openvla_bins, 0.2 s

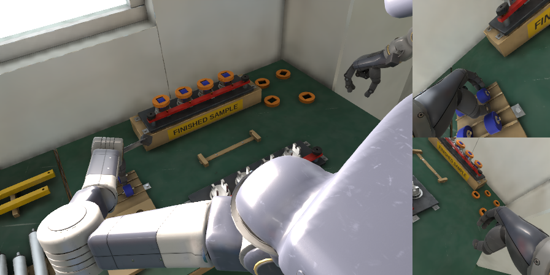R 466 -145 999, 8 74 67, -70 -44 56, 34, tips 15 22 125, 24 71 126, 6 71 125, -10 40 66, -21 39 59. L -256 115 989, 8 74 67, 49 56 -67, 43, tips 15 -18 124, 23 -76 125, 6 -76 125, -10 -40 66, -21 -39 60. Base. Camera 760, -8 -73 -68

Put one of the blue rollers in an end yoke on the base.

128 128 128 128 128 128 92 128 128 128 128 128 128 128 128 128 128 128 128 128 128 128 128 128 128 128 128 128 82 128 123 128 128 131 128 127 131 128 128 128 128 128 128 128 128 128 128
